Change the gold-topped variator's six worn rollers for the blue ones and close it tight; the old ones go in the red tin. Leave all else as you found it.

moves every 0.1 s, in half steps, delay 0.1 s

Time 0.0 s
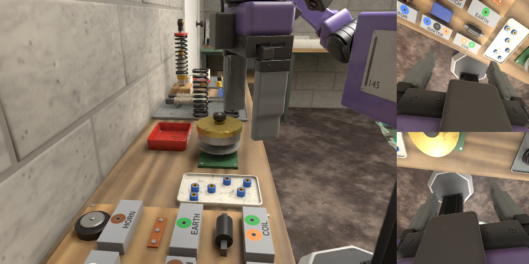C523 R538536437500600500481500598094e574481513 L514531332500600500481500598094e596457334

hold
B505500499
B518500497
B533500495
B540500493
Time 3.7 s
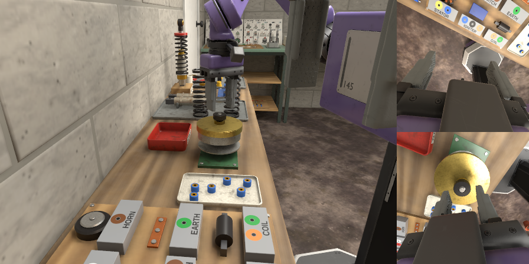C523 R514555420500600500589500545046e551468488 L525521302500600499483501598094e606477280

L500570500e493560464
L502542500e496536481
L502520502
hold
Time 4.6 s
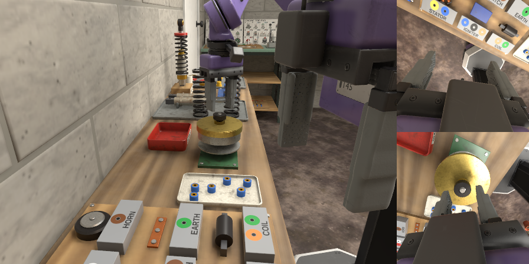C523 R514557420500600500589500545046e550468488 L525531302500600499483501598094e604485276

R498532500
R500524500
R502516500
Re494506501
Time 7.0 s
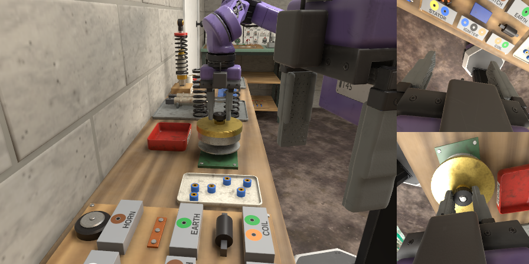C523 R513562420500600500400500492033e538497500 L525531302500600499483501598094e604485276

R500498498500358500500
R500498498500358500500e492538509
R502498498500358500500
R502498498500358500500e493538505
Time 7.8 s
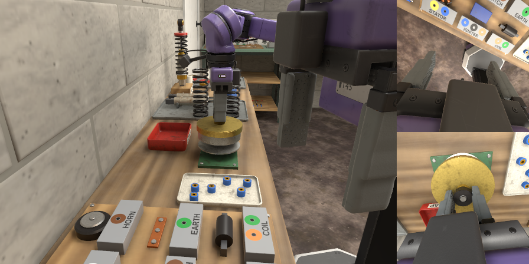C523 R513562420500600500531500405033e535509501 L525531302500600499483501598094e604485276

R502498500500360500500
R502498500500358500500e494536497
R502498500500366500500
R502498500500404500500
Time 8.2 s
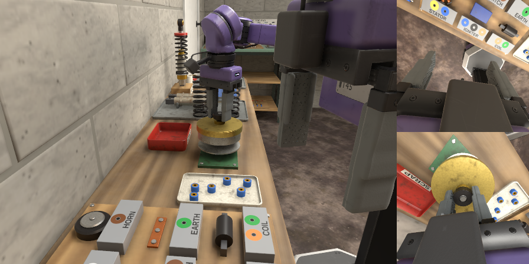C523 R513562420500600500590500457033e534515501 L525531302500600499483501598094e604485276

hold
hold
hold
hold
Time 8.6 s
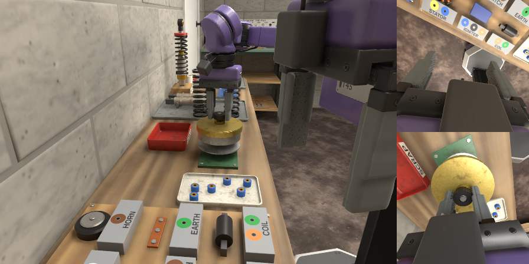C523 R513562420500600500595500470033e534516501 L525531302500600499483501598094e604485276

R502498500500548500510e502492502
R502498500500598500500
R500498502500636500500e504468501
R500500500500646500500
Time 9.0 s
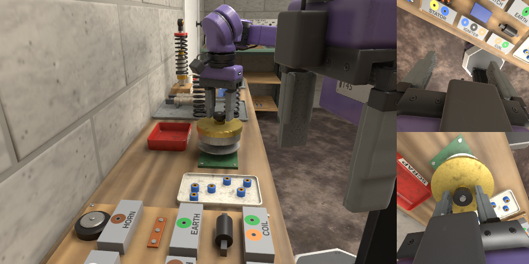C523 R514562420500600500573500431043e534513501 L525531302500600499483501598094e604485276

R500500500500648500500e506466503
R500500500500648500500
R500500500500648500500e506464499
R500500500500650500500
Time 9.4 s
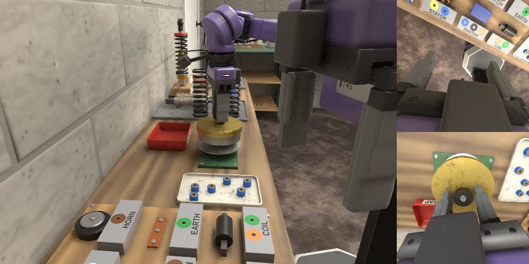C523 R513562420500600500493500400043e535507501 L525531302500600499483501598094e604485276

R500500500500650500500e507464497
R500498500500650500500
R500500500500648500500e507464495
R500500500500648500500
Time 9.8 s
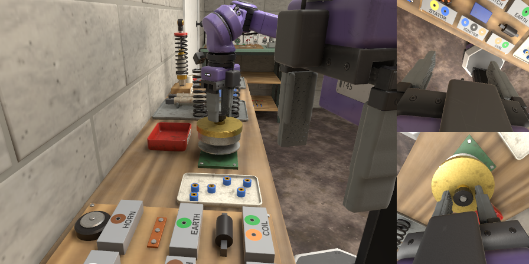C523 R513562420500600500418500443043e537500500 L525531302500600499483501598094e604485276

R500500500500648500500e509462494
R500498500500648500500
R500498500500648500500e510462492
R500498500500648500500
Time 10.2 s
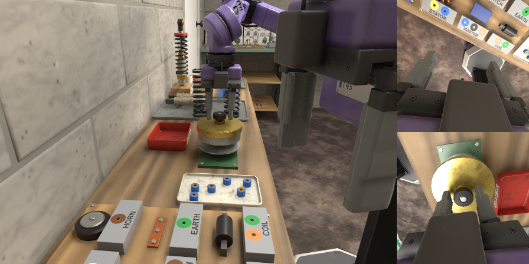C523 R513562420500600500408500538043e538493499 L525531302500600499483501598094e604485276

R500500500500648500500e513458488
R500500500500648500500
R500500500498648500500e516456483
R500500502500650500500
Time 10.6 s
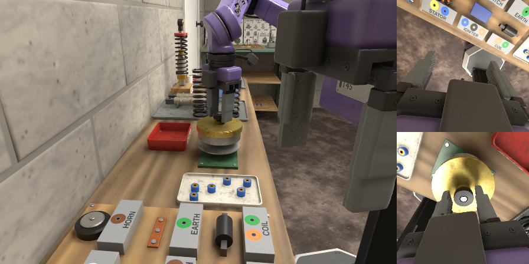C523 R513562420500600500471500596043e541485496 L525531302500600499483501598094e604485276

R500500500500650500500e518452479
R500500500500648500500
R500500500500648500500e524450472
R500500500500648500500
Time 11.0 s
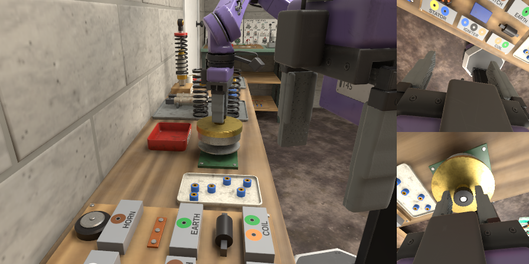C523 R513562420500600500557499582043e544476491 L525531302500600499483501598094e604485276

R500498500500648500500e530446463
R500498500500640500500
R500498500500600500500
R500500502500544502460
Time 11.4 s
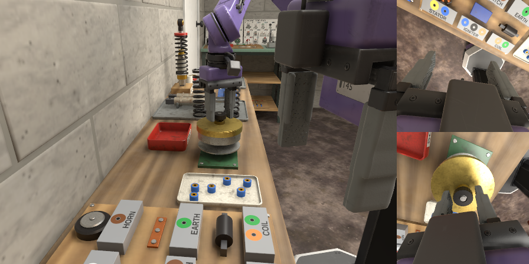C523 R513562420501600500596499527043e549467484 L525531302500600499483501598094e604485276

R500500502500468502460
R502500500500406500467
R500500500500368500500e472548541
R500500500500354500500
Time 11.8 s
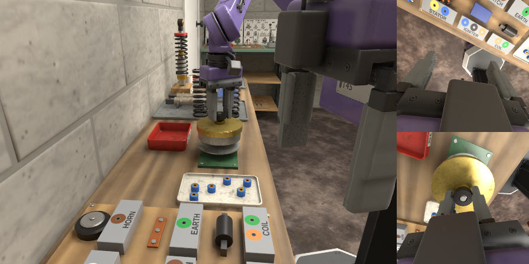C523 R513562420500600500573500568033e548470487 L525531302500600499483501598094e604485276

R500500500500352500500e469562543
R500500500500352500500
R500500500500352500500e475560534
R500500500500350500500
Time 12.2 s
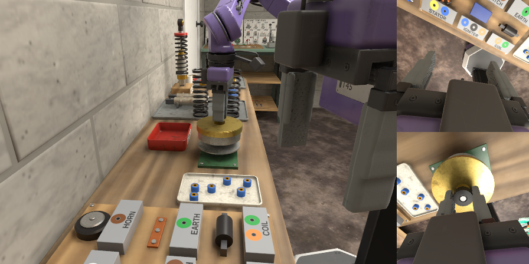C523 R513562420500600500493500600033e543480494 L525531302500600499483501598094e604485276

R500500500500350500500e479554524
R500500500500350500500
R500500500500352498500e484550519
R500500500500352500500
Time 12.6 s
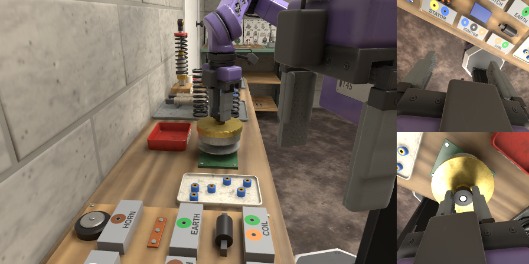C523 R513562420500600500425500566033e540489498 L525531302500600499483501598094e604485276

R500500500500352500500e486550511
R500498498500352500500
R500498498500352500500
R500498498500352500500e489540506
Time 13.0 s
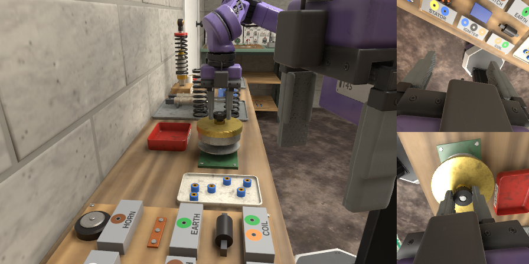C523 R513562420500600500404500473033e538496500 L525531302500600499483501598094e604485276

R500498498500350500500
R500498498500350500500e491544506
R502498498500350500500
R502498498500352500500
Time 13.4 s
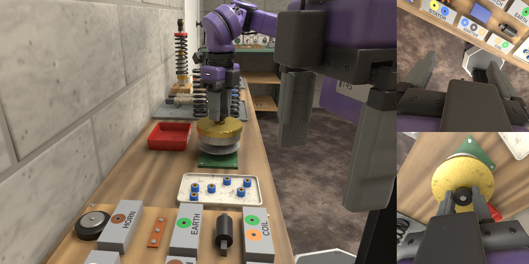C523 R513562420500600500461500408033e536503501 L525531302500600499483501598094e604485276

R502498500500352500500e493538503
R502498500500352500500
R502498500500352500500e492542498
R502498500500352500500
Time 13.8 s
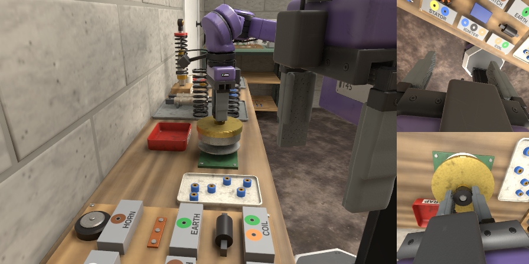C523 R513562420500600500537500407033e535510501 L525531302500600499483501598094e604485276

R502498500500350500500
R502498500500358500500e496534499
R502498500500400500500
R502498500500448500500
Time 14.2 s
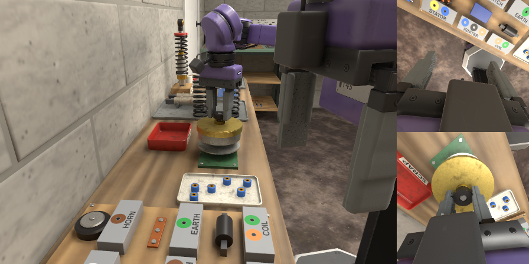C523 R513562420500600500593500463033e534516501 L525531302500600500483500598094e604485276

hold
hold
hold
R502498500500550500510
